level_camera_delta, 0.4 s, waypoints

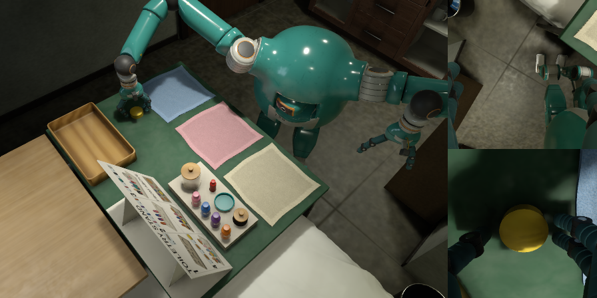R -305 1033 918, 0 100 0, 85 0 52, 66, tips 0 -42 145, 12 41 146, -12 41 147. L 542 835 589, 0 100 0, -95 0 31, 126, tips 0 75 145, 12 -74 147, -12 -74 147. Base. Camera 1057, 4 81 58, 100 -5 0

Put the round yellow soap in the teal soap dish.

R500500500500500500486t500508500i500492500m500492500 L500500500 B500500500
